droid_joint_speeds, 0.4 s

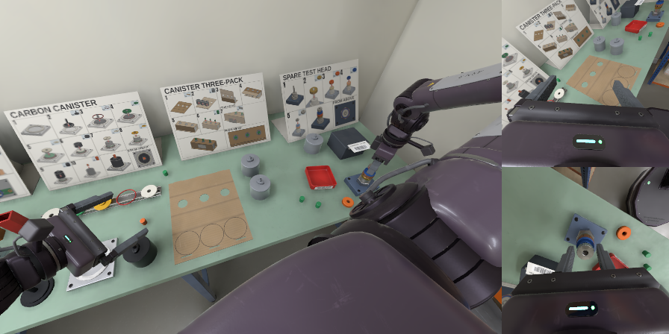R joints 16 119 -66 90 -41 27 70, 211 -675 114, 0 0 -100, -20 98 0, 42. L joints 27 61 -35 127 -42 -1 -137, 456 49 238, 37 -81 -45, -91 -22 -34, 110. Torso joints 825. Base. Camera 115 -50 652, 51 -40 -76, -61 -79 0

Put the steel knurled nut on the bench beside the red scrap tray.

[0.00, 0.00, 0.01, 0.00, -0.01, 0.00, 0.00, 1.00, 0.00, 0.00, 0.00, 0.00, 0.00, 0.00, 0.00, 0.00, 0.000, 0.000, 0.000, 0.000]
